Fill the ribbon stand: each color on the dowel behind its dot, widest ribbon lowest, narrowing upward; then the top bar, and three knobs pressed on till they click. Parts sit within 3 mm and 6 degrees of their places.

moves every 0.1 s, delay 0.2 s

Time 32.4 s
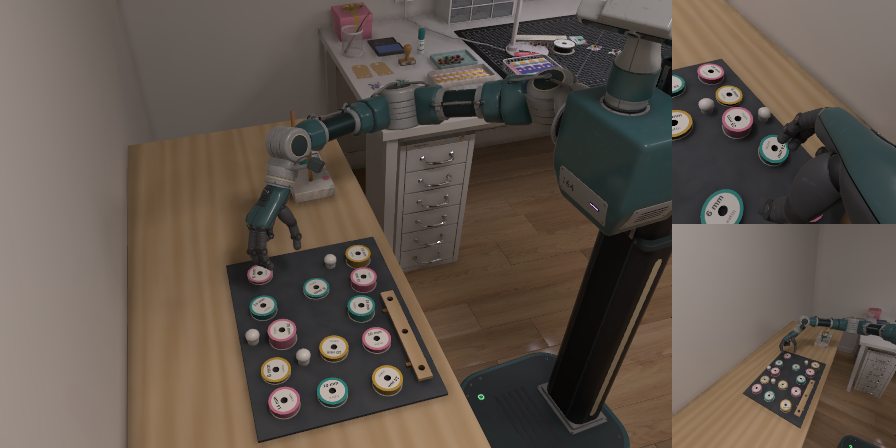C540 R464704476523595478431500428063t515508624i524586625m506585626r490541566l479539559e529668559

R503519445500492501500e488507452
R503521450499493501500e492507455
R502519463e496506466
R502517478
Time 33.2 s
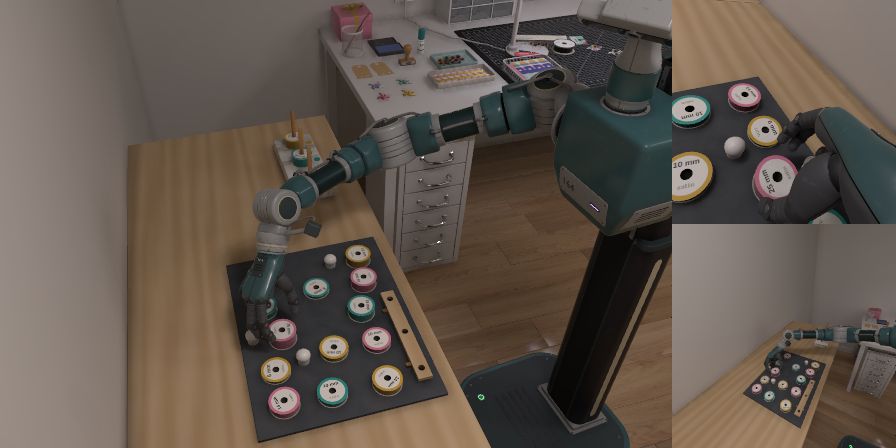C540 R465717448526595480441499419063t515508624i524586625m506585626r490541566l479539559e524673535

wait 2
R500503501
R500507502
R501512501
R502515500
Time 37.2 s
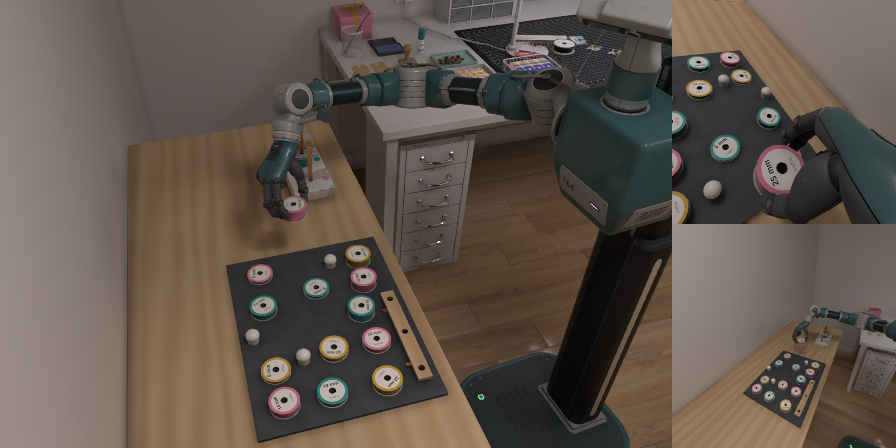C540 R469691514524595480438499421049t515513624i524577625m506578625r490542556l478541551e541661581

R505486557500501500500
R506488557
R506490557
R506492557501501500500
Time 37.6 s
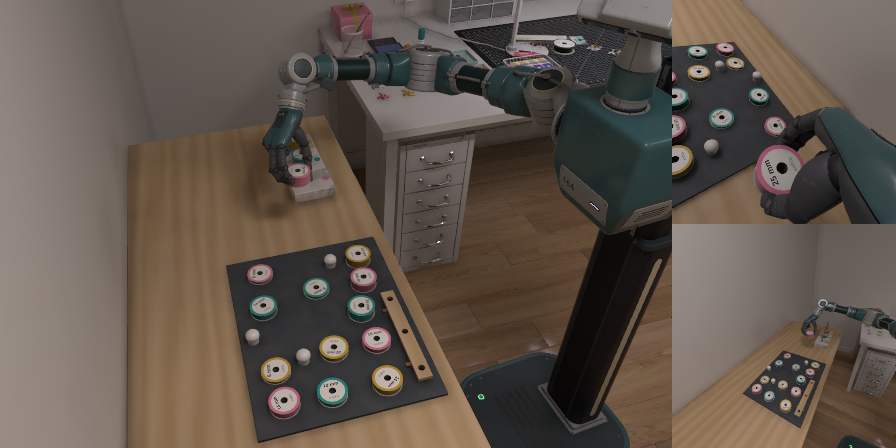C540 R471686537524595479437499422049t515513624i524577625m506578625r490542556l478541551e549655590

R506493557
R506497556
R505503555500500500500
R505509546
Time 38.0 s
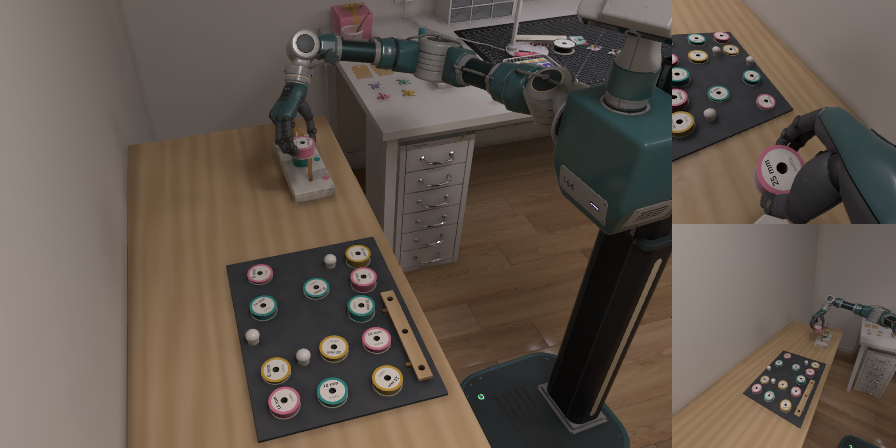C540 R473683560524595479436499423049t515513624i524577625m506578625r490542556l478541551e555652595

R504514530
R503512514
R502507504
hold
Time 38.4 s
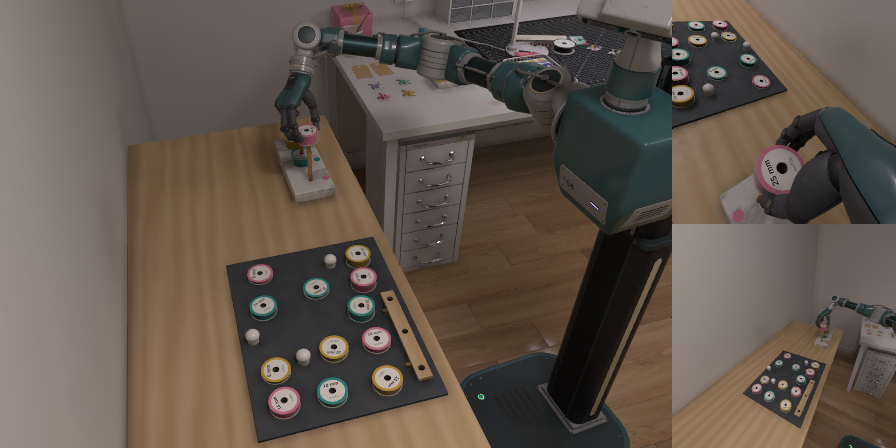C540 R474688574524595479436499423049t515513624i524577625m506578625r490542556l478541551e556652596

hold
hold
R502500498
R503503497
R503506497
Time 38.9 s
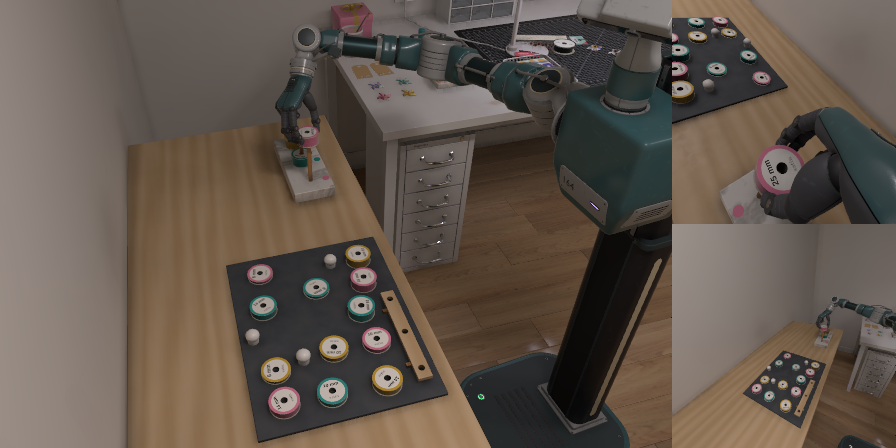C540 R474689574524595480436499423049t515513624i524577625m506578625r490542556l478541551e556653596

R503510498
R502518499
R502527500
R502537500
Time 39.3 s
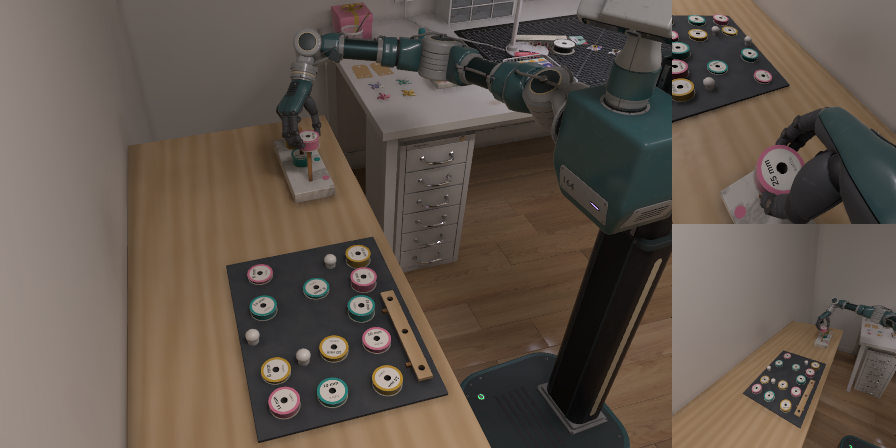C540 R474693573524595480436499423049t515513624i524577625m506578625r490542556l478541551e557653596

R501542499e497510496
R501543499e495511495
R501539499
R502528500
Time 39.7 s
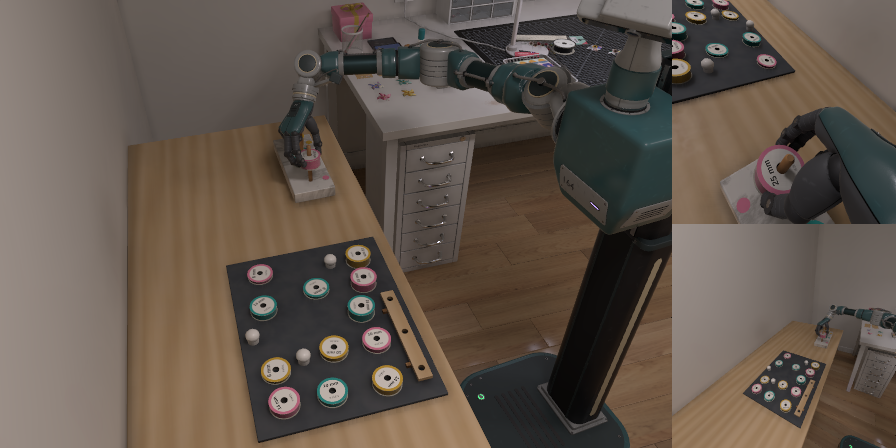C540 R474709574524595480436500423049t515513624i524577625m506578625r490542556l478541551e556657595

R502517499
R502506499
hold
hold
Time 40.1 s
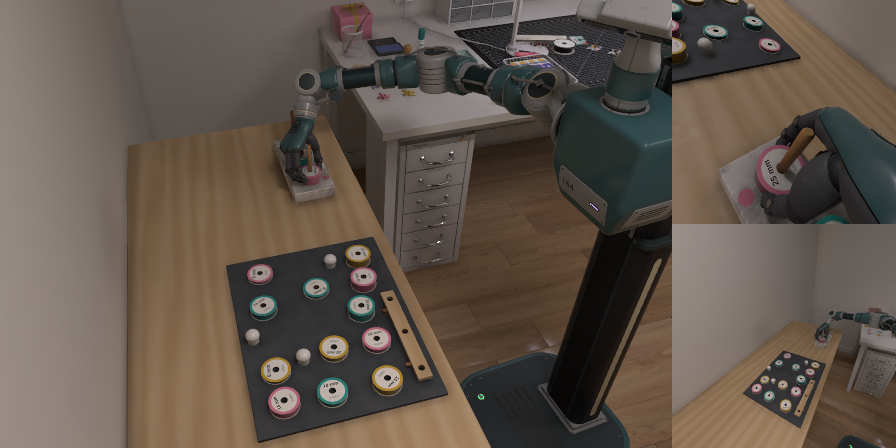C540 R474718574524595480436499423049t515513624i524577625m506578625r490542556l478541551e555660594

hold
R501499499500501500500t500508500i500497500m500496500
Rt499500500i500499500m500499500
Rt500499500i500501500m500501500
R502497500t500499500i500502500m500502500
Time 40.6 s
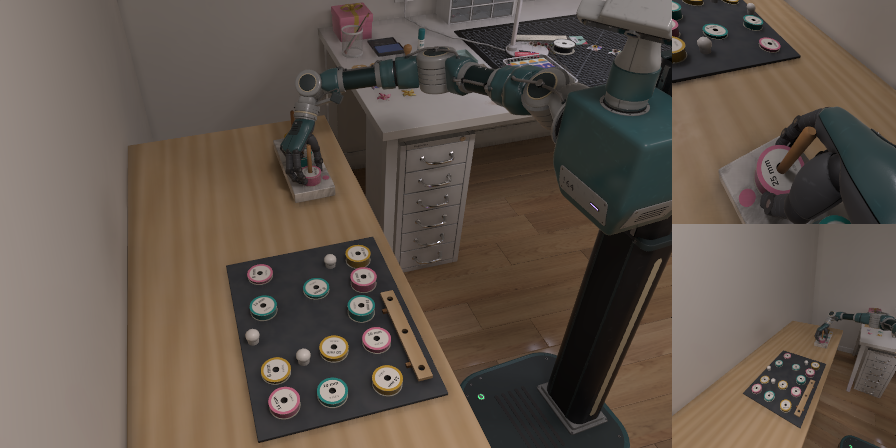C540 R474717574524595480436499424051t515512625i524577625m506578626r490542556l478541551e556660594

R502489500t500499500i500503500m500503500
R501476499t500498500i500503500m500503500
R501462499500499500500t500495500i500506500m500506500r500499503l500499502
R501454498t500497500l500498505
R504458493i500504500r500497505
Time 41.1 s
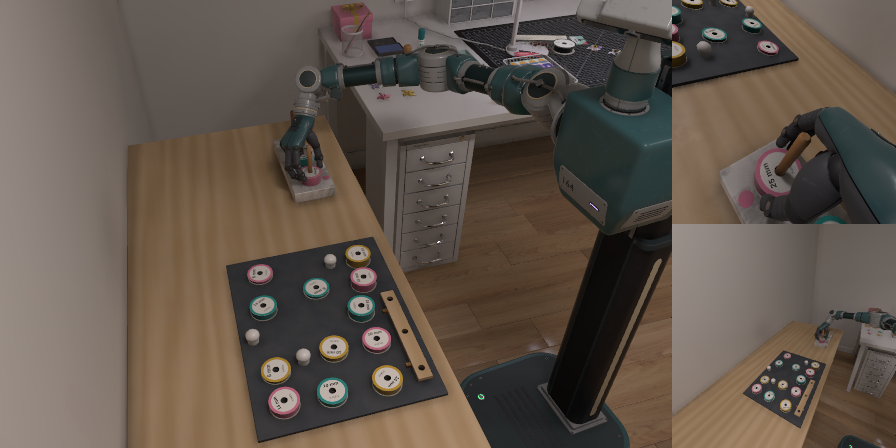C540 R474712574524595480436500424056t515510624i524581625m506581626r490542556l478541551e556657595

R507469485r500499506
R514483469501500501500l501500502
R520491455503500503500r500501503l501500502
R526500445504500504500r500500502
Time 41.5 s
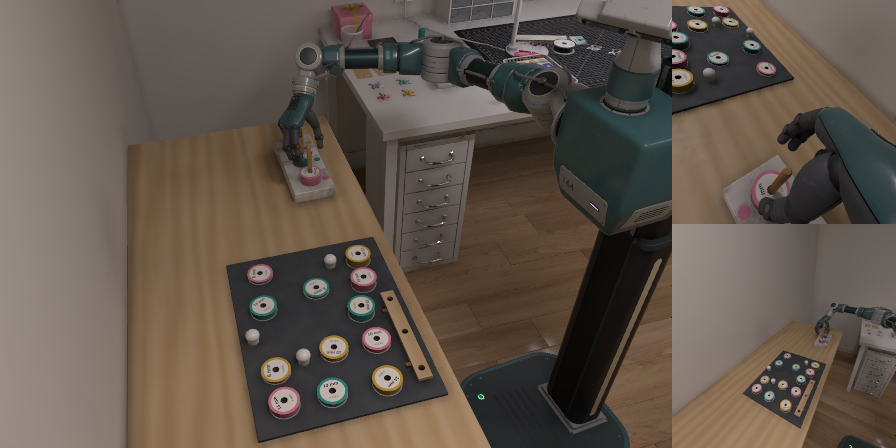C540 R476697570524595480436500423063t515508624i524585626m506586626r490539563l478539556e559653598

R527504443504501506500r500500502l500500502
R527509443504501507500
R526511443505500508500
R526514444506500508500
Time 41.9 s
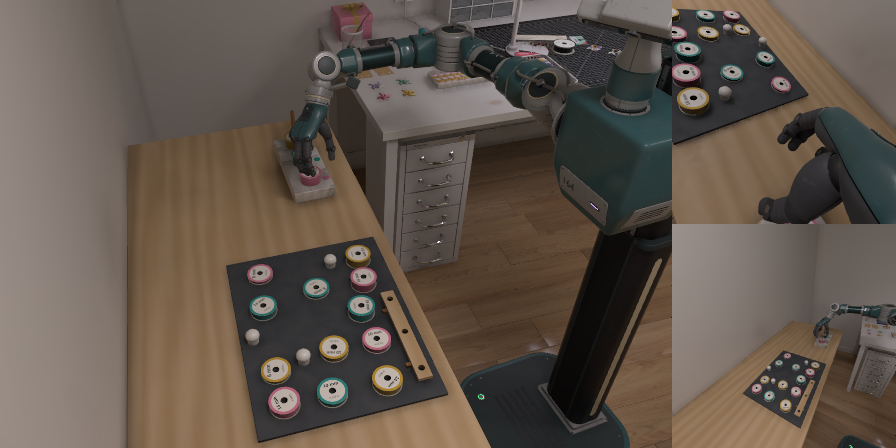C540 R486698546516598486436500423063t515508624i524585625m506586626r490540566l478539559e567647603

R525515444506501508500
R525517444505501507500
R525519445505500507500
R524523448504500506500e482521488
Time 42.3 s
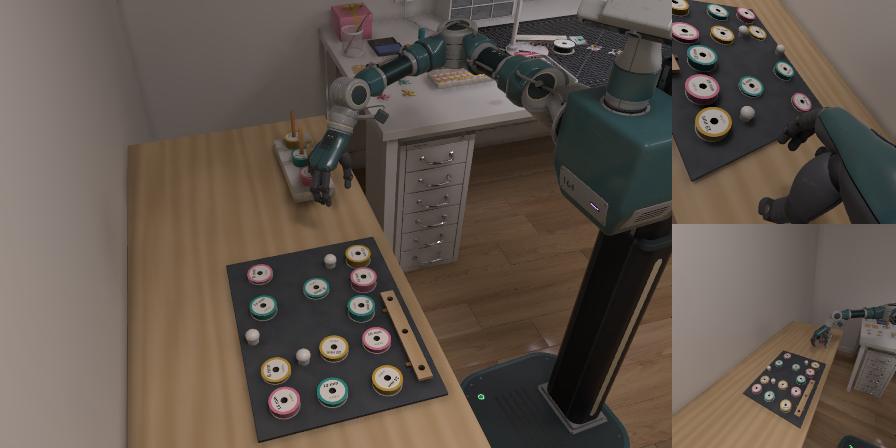C540 R494704527507600493435500424063t515508624i524585625m506586626r490540566l478539559e565649602

R521525453503501505500e481522486
R515524466502501504500
R509521480
R504513492
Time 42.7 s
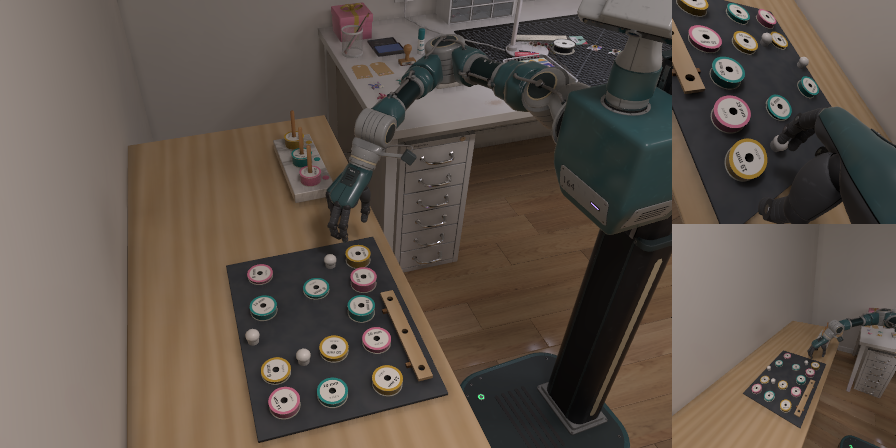C540 R503713507500600499435499424063t515508624i524585625m506586626r490540566l478539559e558658596

R502505498
hold
hold
hold
